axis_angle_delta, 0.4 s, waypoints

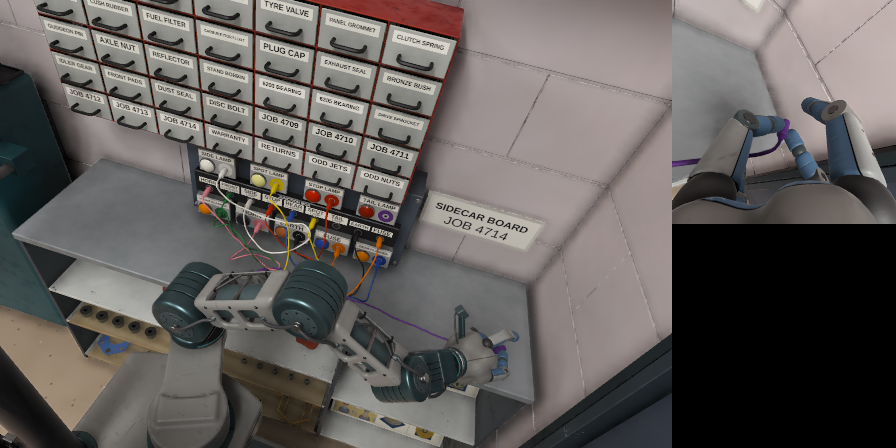R 419 -540 844, 66 -65 -37, -70 -71 0, 6, tips 0 -12 156, 45 0 164, 0 13 157, -100 0 155. Base. Camera -172 -232 1644, 70 12 -70, 31 -94 14

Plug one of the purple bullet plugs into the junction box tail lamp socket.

position: 1.9 -1.8 1.1; rotation: 0.47 0.50 -0.73 3.1; gripper: 0.0; thumb: 0.0 2.8 -1.9; index: 0.0 0.0 0.0; middle: 0.0 -4.2 -3.5; ring: 0.0 0.0 0.0
base: 0.0 0.0 0.0
